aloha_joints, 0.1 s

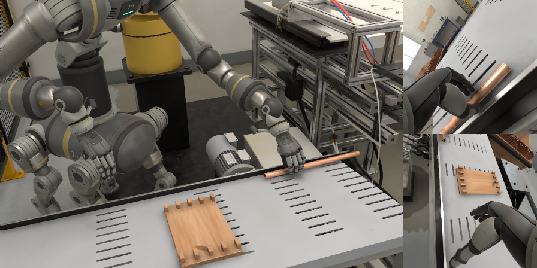R joints -14 32 24 144 32 -71 14, 380 -317 159, -28 0 -96, 96 0 -28, 81, tips 13 -10 103, 18 89 104, 3 90 105, -11 90 102, -24 88 86. L joints 71 11 -33 55 43 -34 -39, 799 79 16, 20 2 -98, -70 70 -12, 24, tips 13 -21 104, 18 -58 105, 3 -58 105, -10 -59 102, -23 -61 92. Torso joints 75. Camera 1093 -914 749, -46 73 -50, 87 50 -6
[1.239, 0.186, -0.578, 0.957, 0.758, -0.590, -0.684, 0.30, 0.013, -0.021, 0.104, 0.018, -0.058, 0.105, 0.003, -0.058, 0.105, -0.010, -0.059, 0.102, -0.023, -0.061, 0.092, -0.236, 0.553, 0.413, 2.510, 0.566, -1.231, 0.237, 1.00, 0.013, -0.010, 0.103, 0.018, 0.089, 0.104, 0.003, 0.090, 0.105, -0.011, 0.090, 0.102, -0.024, 0.088, 0.086, 0.075]

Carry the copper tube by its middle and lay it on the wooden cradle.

[1.269, 0.173, -0.583, 0.888, 0.809, -0.564, -0.741, 0.32, 0.011, -0.020, 0.105, 0.018, -0.058, 0.105, 0.003, -0.057, 0.104, -0.010, -0.059, 0.102, -0.023, -0.060, 0.092, -0.236, 0.553, 0.414, 2.510, 0.567, -1.231, 0.237, 1.00, 0.013, -0.010, 0.103, 0.018, 0.089, 0.104, 0.003, 0.090, 0.105, -0.011, 0.090, 0.102, -0.024, 0.088, 0.086, 0.075]
